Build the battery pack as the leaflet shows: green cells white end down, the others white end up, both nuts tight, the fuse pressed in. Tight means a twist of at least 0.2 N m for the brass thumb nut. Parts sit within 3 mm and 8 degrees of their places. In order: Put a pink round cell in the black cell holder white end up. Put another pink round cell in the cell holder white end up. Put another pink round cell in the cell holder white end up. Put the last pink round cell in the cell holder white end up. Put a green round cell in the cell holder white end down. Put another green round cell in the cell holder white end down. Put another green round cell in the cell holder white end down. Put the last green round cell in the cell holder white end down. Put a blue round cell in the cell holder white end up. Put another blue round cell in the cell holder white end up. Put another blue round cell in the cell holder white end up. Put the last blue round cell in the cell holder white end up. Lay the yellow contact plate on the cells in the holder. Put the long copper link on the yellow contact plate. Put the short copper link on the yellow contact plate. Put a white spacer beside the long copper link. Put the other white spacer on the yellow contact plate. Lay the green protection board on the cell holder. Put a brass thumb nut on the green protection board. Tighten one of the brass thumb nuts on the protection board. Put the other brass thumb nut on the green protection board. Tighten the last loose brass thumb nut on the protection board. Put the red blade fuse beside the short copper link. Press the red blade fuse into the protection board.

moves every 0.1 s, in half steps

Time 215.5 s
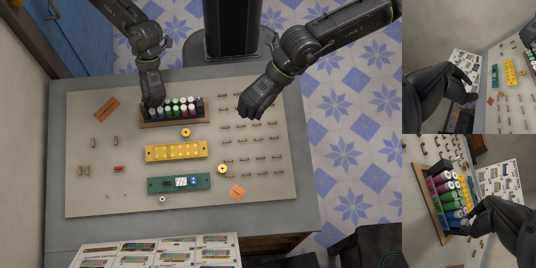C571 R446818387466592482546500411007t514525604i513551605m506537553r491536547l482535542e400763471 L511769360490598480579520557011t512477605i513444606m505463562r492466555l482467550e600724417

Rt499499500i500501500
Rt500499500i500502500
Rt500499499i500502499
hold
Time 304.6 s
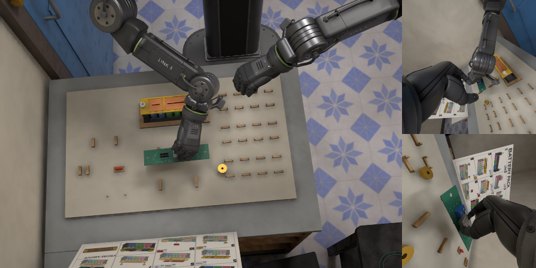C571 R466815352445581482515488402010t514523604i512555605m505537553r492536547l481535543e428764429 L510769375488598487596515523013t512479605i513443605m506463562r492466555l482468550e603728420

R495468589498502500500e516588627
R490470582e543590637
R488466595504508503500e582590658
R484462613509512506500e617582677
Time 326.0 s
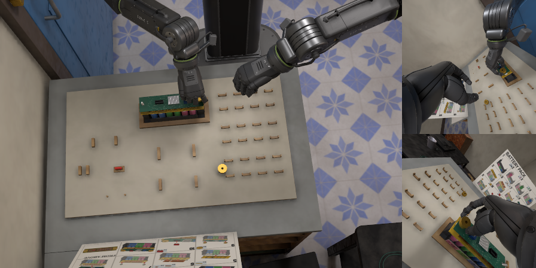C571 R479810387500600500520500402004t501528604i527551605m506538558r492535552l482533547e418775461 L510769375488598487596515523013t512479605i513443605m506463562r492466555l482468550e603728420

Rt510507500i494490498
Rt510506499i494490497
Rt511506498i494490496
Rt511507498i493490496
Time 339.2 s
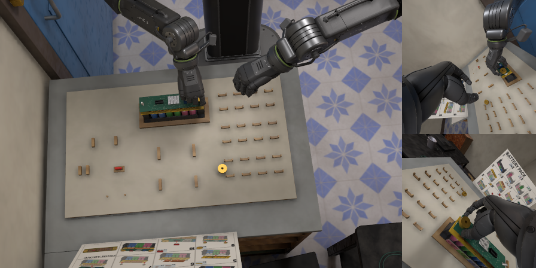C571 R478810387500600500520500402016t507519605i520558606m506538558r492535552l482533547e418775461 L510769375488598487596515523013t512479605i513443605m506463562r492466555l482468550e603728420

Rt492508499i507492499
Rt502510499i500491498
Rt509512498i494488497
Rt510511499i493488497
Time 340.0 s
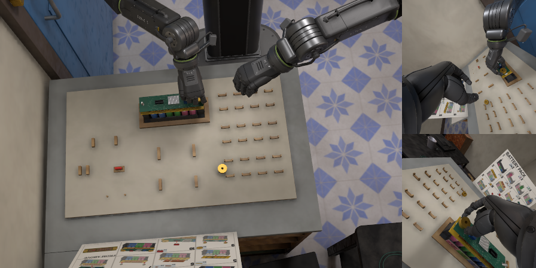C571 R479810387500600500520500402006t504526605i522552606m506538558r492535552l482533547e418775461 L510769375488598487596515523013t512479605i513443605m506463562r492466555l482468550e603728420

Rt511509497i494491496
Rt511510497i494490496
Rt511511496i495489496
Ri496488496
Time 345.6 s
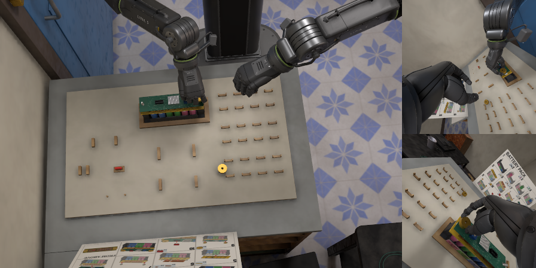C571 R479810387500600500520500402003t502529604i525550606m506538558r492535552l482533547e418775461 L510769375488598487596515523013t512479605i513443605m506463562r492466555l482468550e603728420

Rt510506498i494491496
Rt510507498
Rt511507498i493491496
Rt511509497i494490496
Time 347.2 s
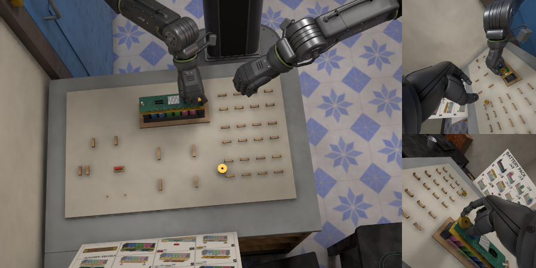C571 R478811387500600500520500402006t500526605i527551606m506538558r492535552l482533547e418775461 L510769375488598487596515523013t512479605i513443605m506463562r492466555l482468550e603728420

Rt509512498i493488496
Rt510507499i494490497
Ri494491497
Rt510506499i494491497
Rt510507498i493491496
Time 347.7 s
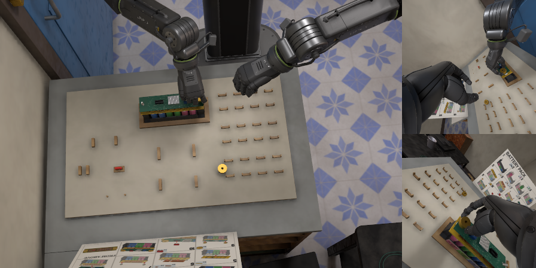C571 R478811387500600500520500402004t503527604i524551606m506538558r492535552l482533547e418775461 L510769375488598487596515523013t512479605i513443605m506463562r492466555l482468550e603728420

Rt511507498i493491496
Rt511509497i493490496
Rt511510497i494489496
Rt510511496i495489496
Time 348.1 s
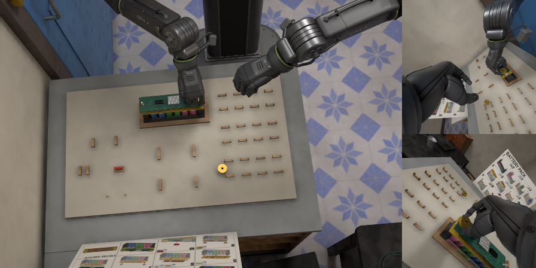C571 R478811387500600500520500402010t509523605i517554606m506538558r492535552l482533547e418775461 L510769375488598487596515523013t512479605i513443605m506463562r492466555l482468550e603728420

hold
Rt504500500i498500500
Rt502497500i499503500
Rt501496500i499504500
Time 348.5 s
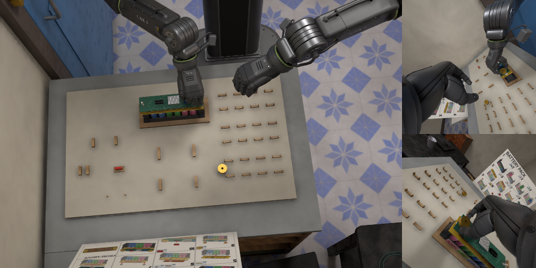C571 R478811387500600500520500402013t514521605i512556606m506538558r492535552l482533547e418775461 L510769375488598487596515523013t512479605i513443605m506463562r492466555l482468550e603728420

Rt498497500i503503500
Rt491499500i508501500
Rt486504500i514497500
Rt486507500i513494500
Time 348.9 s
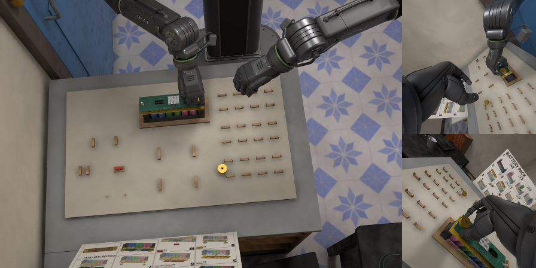C571 R478811387500600500520500402016t507519605i520558606m506538558r492535552l482533547e418775461 L510769375488598487596515523013t512479605i513443605m506463562r492466555l482468550e603728420

Rt492508499i507492499
Rt501510499i499490498
Rt508512499i494488497
Rt510511499i493488497
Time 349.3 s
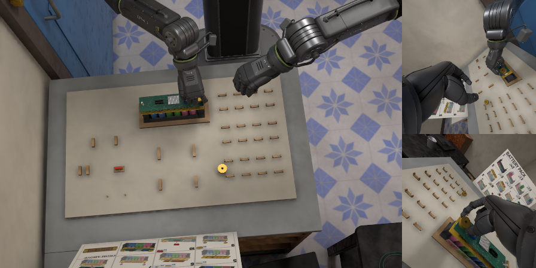C571 R478811387500600500520500402004t500528604i527551605m506538558r492535552l482533547e418775461 L510769375488598487596515523013t512479605i513443605m506463562r492466555l482468550e603728420

Rt510506499i494490497
Rt510506499i494491497
Rt510506498i493491496
Rt511507498i493490496
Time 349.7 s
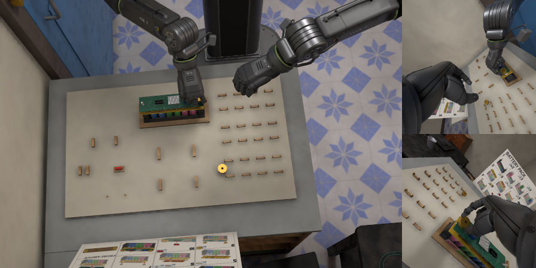C571 R478811387500600500520500402005t503527604i524552606m506538558r492535552l482533547e418775461 L510769375488598487596515523013t512479605i513443605m506463562r492466555l482468550e603728420

Rt512508498i493490496
Rt512509497i494489496
Rt511510497i494489496
Rt510511497
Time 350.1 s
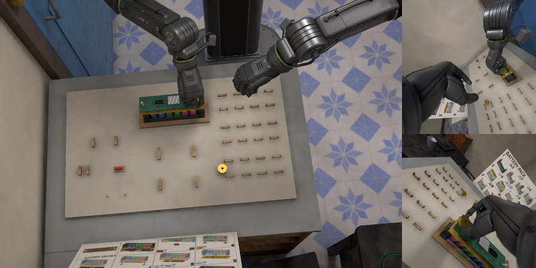C571 R478811387500600500520500402010t509524604i516555606m506538558r492535552l482533547e418775461 L510769375488598487596515523013t512479605i513443605m506463562r492466555l482468550e603728420

hold
Rt504497500i498502500
Rt503495500i499504500
Rt500495500i500504500
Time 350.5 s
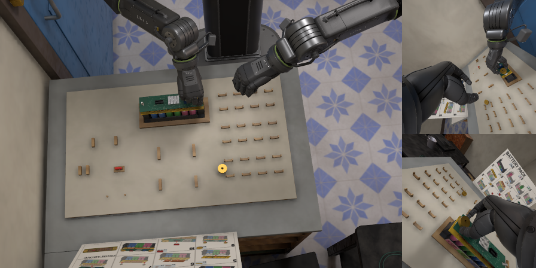C571 R478811387500600500520500402014t514521605i512557606m506538558r492535552l482533547e418775461 L510769375488598487596515523013t512479605i513443605m506463562r492466555l482468550e603728420

Rt494497500i506502500
Rt488502500i512498500
Rt485506500i514494500
Rt490508499i510493499
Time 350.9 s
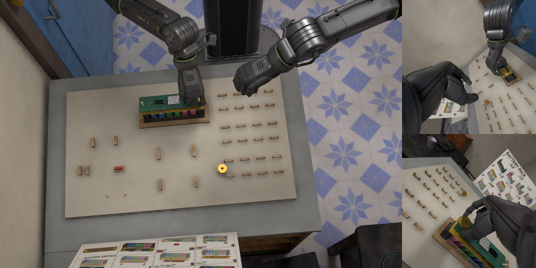C571 R478811387500600500520500402014t504520605i523557606m506538558r492535552l482533547e418775461 L510769375488598487596515523013t512479605i513443605m506463562r492466555l482468550e603728420

Rt497509500i502491499
Rt506511499i496489498
Rt509512499i493487497
Rt510507499i493490497
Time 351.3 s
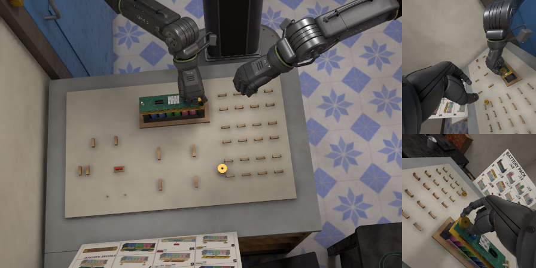C571 R478811387500600500520500402002t501529604i527550606m506538558r492535552l482533547e418775461 L510769375488598487596515523013t512479605i513443605m506463562r492466555l482468550e603728420

hold
Rt510506498i493491496
Rt510507498i493491496
Rt511508497
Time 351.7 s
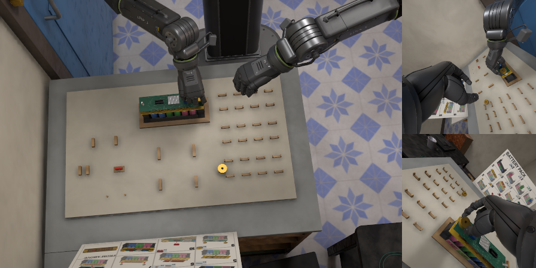C571 R478811387500600500520500402007t505526605i523552606m506538558r492535552l482533547e418775461 L510769375488598487596515523013t512479605i513443605m506463562r492466555l482468550e603728420

Rt511509497i494490496
Rt510510497i494489496
Rt509511497
hold
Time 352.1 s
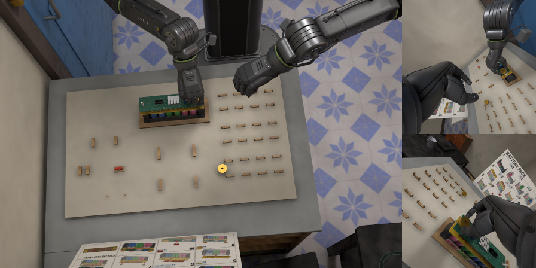C571 R478811387500600500520500402010t512523605i515555606m506538558r492535552l482533547e418775461 L510769375488598487596515523013t512479605i513443605m506463562r492466555l482468550e603728420

Rt503499500i498501500
Rt501496500i498504500
Rt501495500i499504500
Rt496496499i503503499
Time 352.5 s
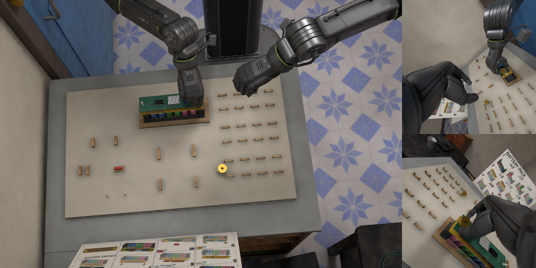C571 R478811387500600500520500402015t515520605i512558606m506538558r492535552l482533547e418775461 L510769375488598487596515523013t512479605i513443605m506463562r492466555l482468550e603728420

Rt490500500i510500500
Rt485504500i514496500
Rt486507500i512493500
Rt494509499i505492499
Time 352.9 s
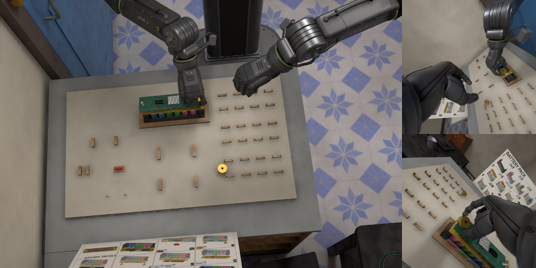C571 R478811387500600500520500402013t501521605i526555606m506538558r492535552l482533547e418775461 L510769375488598487596515523013t512479605i513443605m506463562r492466555l482468550e603728420

Rt503511499i498490498
Rt509512499i493488497
Rt511507500
R500500502
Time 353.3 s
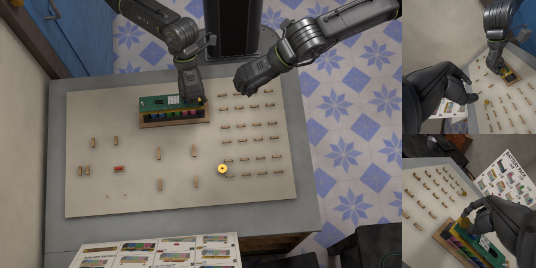C571 R478811387500600500520500402002t501529604i525550605m506538558r492535552l482533547e418775461 L510769375488598487596515523013t512479605i513443605m506463562r492466555l482468550e603728420

Rt510506499i495491497
Rt510507498i494491496
Rt510507497i493491496
Rt511508497i493491496
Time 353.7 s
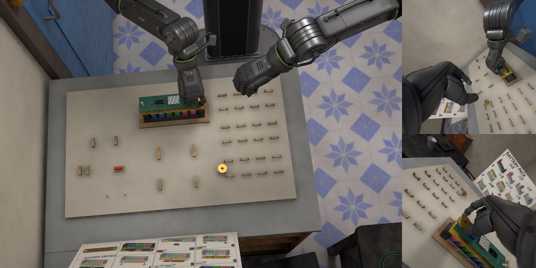C571 R478811387500600500520500402007t505526605i522552606m506538558r492535552l482533547e418775461 L510769375488598487596515523013t512479605i513443605m506463562r492466555l482468550e603728420

Rt511509497i494490496
Rt510511497i495489497
Rt509512497
Rt504500500i496500500
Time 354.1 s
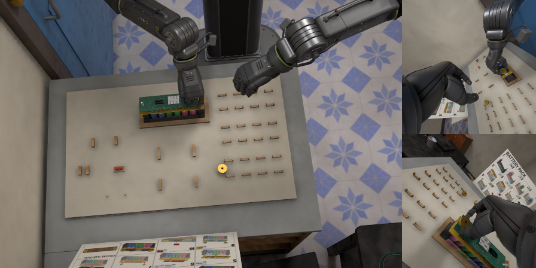C571 R478811387500600500520500402011t512523605i514554606m506538558r492535552l482533547e418775461 L510769375488598487596515523013t512479605i513443605m506463562r492466555l482468550e603728420

Rt503497500i498503500
Rt502495499i498505499
Rt499496499i501503499
Rt492499500i507501500
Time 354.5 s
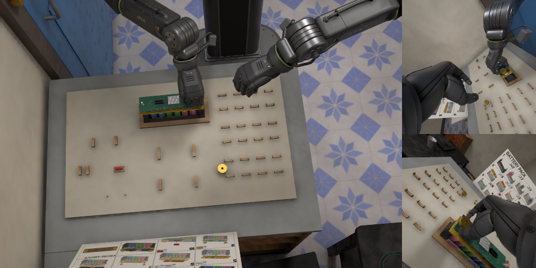C571 R478811387500600500520500402017t515519604i512558605m506538558r492535552l482533547e418775461 L510769375488598487596515523013t512479605i513443605m506463562r492466555l482468550e603728420

Rt487503500i513497500
Rt485507500i514494500
Rt491508500i509493500
Rt500509500i501491499
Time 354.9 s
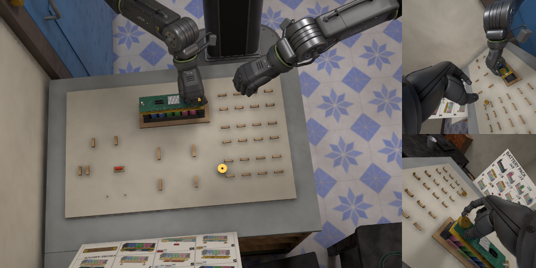C571 R478811387500600500520500402010t499523604i527554606m506538558r492535552l482533547e418775461 L510769375488598487596515523013t512479605i513443605m506463562r492466555l482468550e603728420

Rt507512499i494488497
Rt509512498i492488496
Rt509507499i493491497
Rt509506499
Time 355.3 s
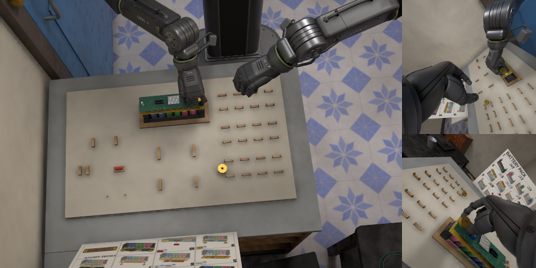C571 R478811387500600500520500402003t502528604i525550605m506538558r492535552l482533547e418775461 L510769375488598487596515523013t512479605i513443605m506463562r492466555l482468550e603728420

Rt510506499
Rt510507498i494491496
Rt511508497i493491496
Rt511509497
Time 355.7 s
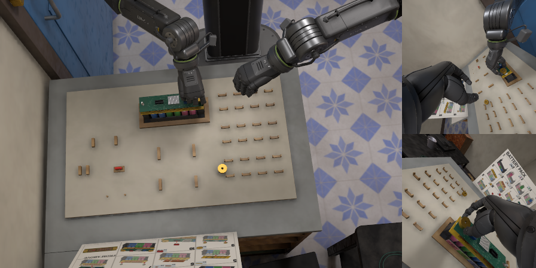C571 R478811387500600500520500402008t506524605i520553606m506538558r492535552l482533547e418775461 L510769375488598487596515523013t512479605i513443605m506463562r492466555l482468550e603728420

Rt511511496i495489496
Ri496488496
Rt508513496
Rt503499500i498502500
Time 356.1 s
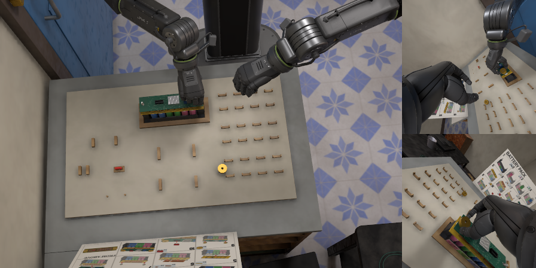C571 R478811387500600500520500402011t513522605i513554605m506538558r492535552l482533547e418775461 L510769375488598487596515523013t512479605i513443605m506463562r492466555l482468550e603728420

Rt502496500i500505500
Rt500496500
Rt495498500i505503500
Rt488501500i510499500
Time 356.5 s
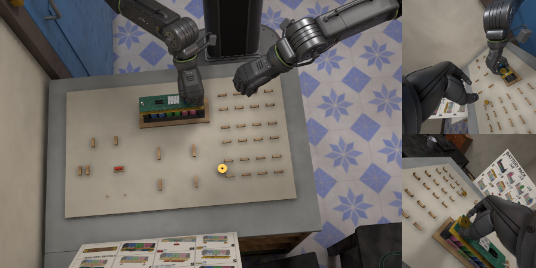C571 R478811387500600500520500402017t514518605i514559606m506538558r492535552l482533547e418775461 L510769375488598487596515523013t512479605i513443605m506463562r492466555l482468550e603728420

Rt485505500i514495500
Rt489508500i511493500
Rt496509499i504492499
Rt505511499i497489498
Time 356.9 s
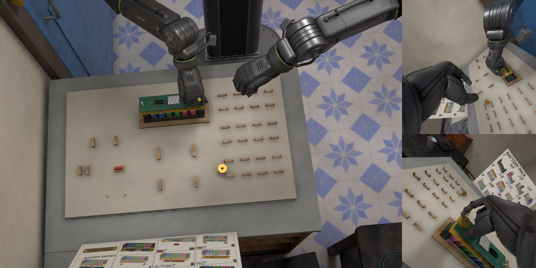C571 R478811387500600500520500402008t499525605i528552606m506538558r492535552l482533547e418775461 L510769375488598487596515523013t512479605i513443605m506463562r492466555l482468550e603728420

Rt509512499i493488497
Rt510507499
hold
Rt510506499i494491497
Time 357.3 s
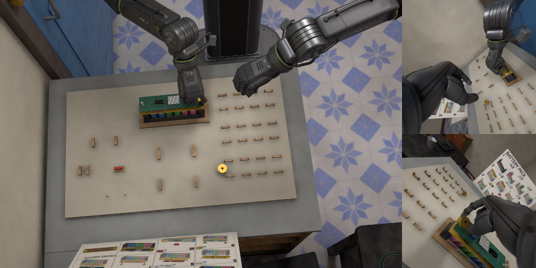C571 R478811387500600500520500402003t502528604i525551606m506538558r492535552l482533547e418775461 L510769375488598487596515523013t512479605i513443605m506463562r492466555l482468550e603728420

Rt511507498i493491496
Rt511507498i492491496
Rt511508497
Rt511510497i494489496
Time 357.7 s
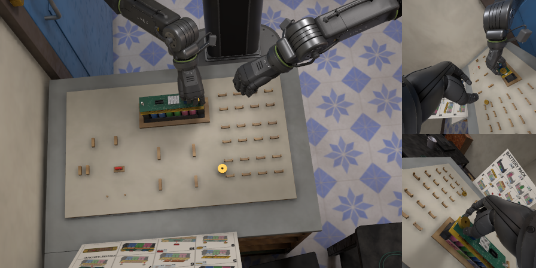C571 R478811387500600500520500402009t506524604i519554606m506538558r492535552l482533547e418775461 L510769375488598487596515523013t512479605i513443605m506463562r492466555l482468550e603728420

Rt510511497
Rt509512497i497488496
Rt505499500i498500500
Rt504496500i499503500
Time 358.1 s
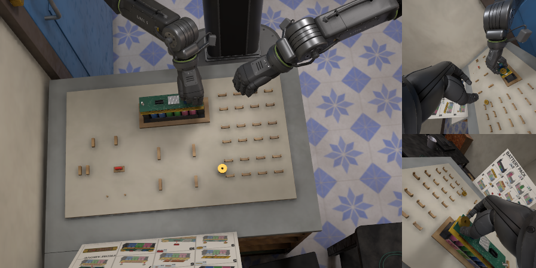C571 R478811387500600500520500402010t512523605i513554606m506538558r492535552l482533547e418775461 L510769375488598487596515523013t512479605i513443605m506463562r492466555l482468550e603728420

Rt503495500i500505500
Rt498496500i502503500
Rt491499500i508501500
Rt485504500i513496500
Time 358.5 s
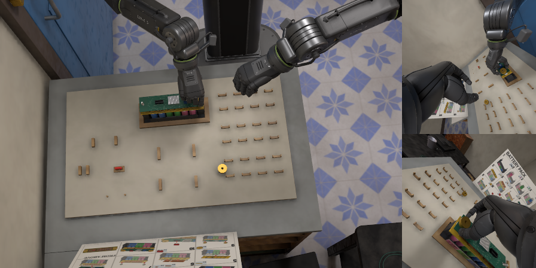C571 R478811387500600500520500402018t514518605i514559606m506538558r492535552l482533547e418775461 L510769375488598487596515523013t512479605i513443605m506463562r492466555l482468550e603728420

Rt486507500i514493500
Rt492508499i507492499
Rt501510499i499490498
Rt508512499i493488497
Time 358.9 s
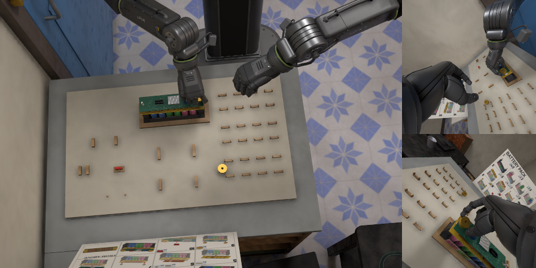C571 R478811387500600500520500402007t499525604i528552606m506538558r492535552l482533547e418775461 L510769375488598487596515523013t512479605i513443605m506463562r492466555l482468550e603728420

Rt510511499i493488497
Rt510506499i494491497
Rt510506499i494491497
Rt510506498i493491496
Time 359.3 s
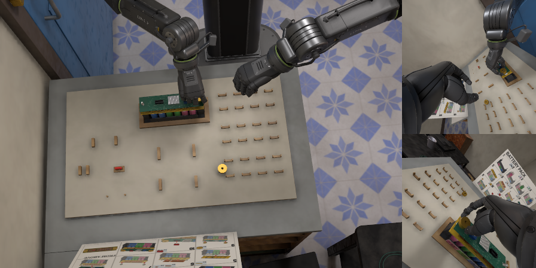C571 R478811387500600500520500402005t503527604i525551606m506538558r492535552l482533547e418775461 L510769375488598487596515523013t512479605i513443605m506463562r492466555l482468550e603728420

Rt510507498i493490496
Rt510508497i493490495
Rt510510497i494489496
Rt510511497i495489496
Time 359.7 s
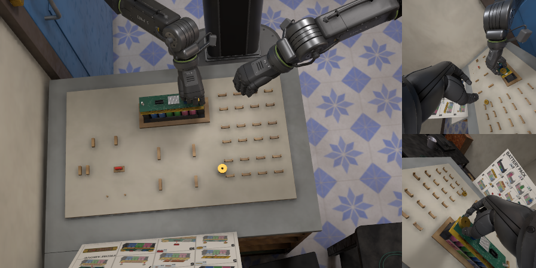C571 R478811387500600500520500402010t509523604i518554606m506538558r492535552l482533547e418775461 L510769375488598487596515523013t512479605i513443605m506463562r492466555l482468550e603728420

hold
Rt507512496
Rt502498500i498502500
Rt501495500i498505500
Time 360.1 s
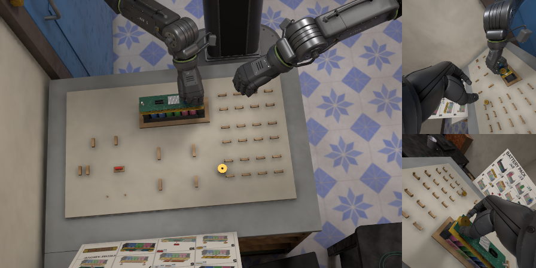C571 R478811387500600500520500402011t514522605i513555606m506538558r492535552l482533547e418775461 L510769375488598487596515523013t512479605i513443605m506463562r492466555l482468550e603728420

Rt499495500i499504500
Rt494497500i506502500
Rt488502500i512498500
Rt485506500i514494500
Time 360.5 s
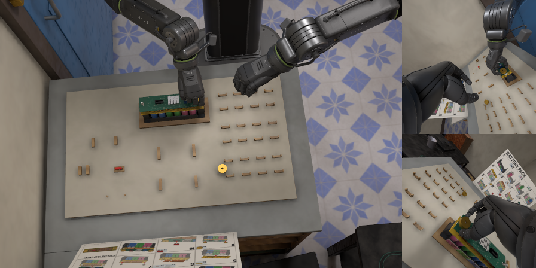C571 R478811387500600500520500402017t509518605i518558606m506538558r492535552l482533547e418775461 L510769375488598487596515523013t512479605i513443605m506463562r492466555l482468550e603728420

Rt490508500i510493500
Rt497509499i502492499
Rt506511499i496489498
Rt509512498i493488496
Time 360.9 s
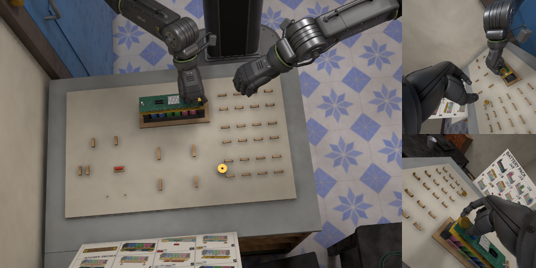C571 R478811387500600500520500402003t501528604i527550605m506538558r492535552l482533547e418775461 L510769375488598487596515523013t512479605i513443605m506463562r492466555l482468550e603728420

Rt510507499i494490497
Rt509506499i494491497
Rt510506499i494491497
Rt510507498i493491496
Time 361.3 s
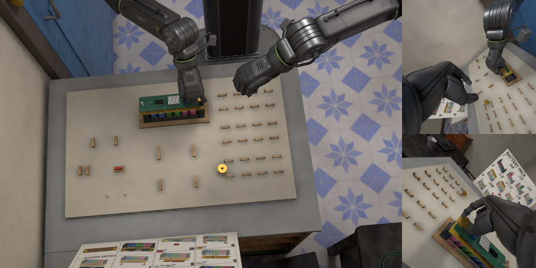C571 R478811387500600500520500402004t503528604i525550606m506538558r492535552l482533547e418775461 L510769375488598487596515523013t512479605i513443605m506463562r492466555l482468550e603728420

Rt511507498i493491496
Rt511508497i493490496
Rt511510497i494490496
Rt510511496
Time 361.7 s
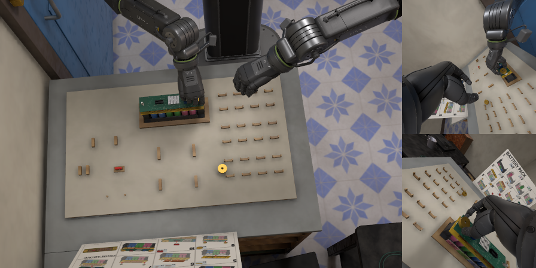C571 R478811387500600500520500402009t508524605i518554606m506538558r492535552l482533547e418775461 L510769375488598487596515523013t512479605i513443605m506463562r492466555l482468550e603728420

Ri498488496
Rt503499500i497501500
Rt502496500i498504500
Rt501496500i499505500
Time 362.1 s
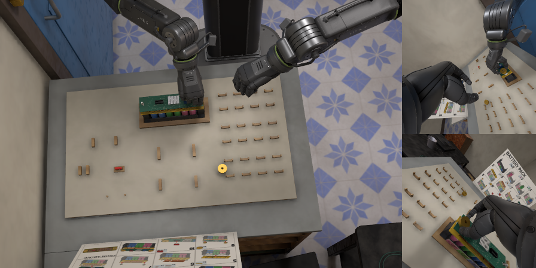C571 R478811387500600500520500402013t514521605i512556606m506538558r492535552l482533547e418775461 L510769375488598487596515523013t512479605i513443605m506463562r492466555l482468550e603728420

Rt497497500i504503500
Rt490500500i510500500
R500500502t485504500i514496500
Rt486507500i512494500
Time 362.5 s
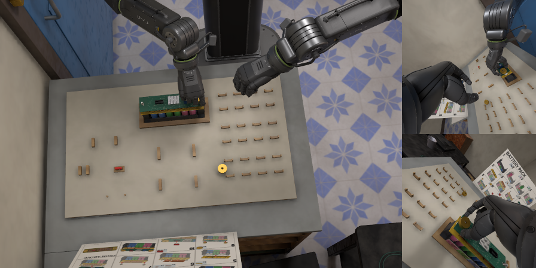C571 R478811387500600500520500402016t506519605i522558606m506538558r492535552l482533547e418775461 L510769375488598487596515523013t512479605i513443605m506463562r492466555l482468550e603728420

Rt494508500i505492499
Rt503511499i498490498
Rt509513499i493487497
Rt510508499
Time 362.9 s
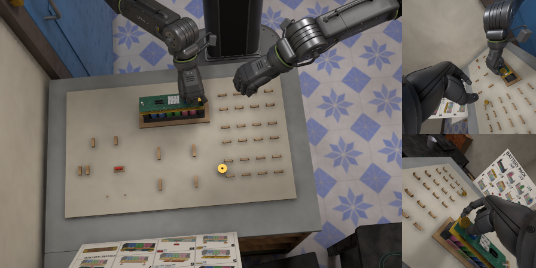C571 R478811387500600500520500402003t501528605i526550605m506538558r492535552l482533547e418775461 L510769375488598487596515523013t512479605i513443605m506463562r492466555l482468550e603728420

Rt509506499i494491497
Rt510506498i494491496
Rt510507498i493491496
Rt510508498i493491496
